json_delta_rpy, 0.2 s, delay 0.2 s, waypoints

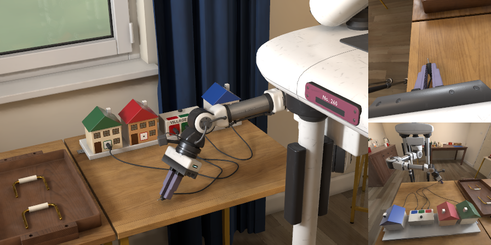R 581 263 33, -10 57 -82, 99 16 -1, 11. Base. Camera -672 776 878, 82 -38 -42, -44 -90 -4

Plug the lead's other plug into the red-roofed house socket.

{"arm": {"position": {"x": 67.3, "y": -14.4, "z": 40.4}, "rotation": {"roll": -0.1, "pitch": 0.1, "yaw": -20.7}, "grip": 0.00}, "base": {"forward": -0.1, "left": -0.1, "turn_left": 0.0}}
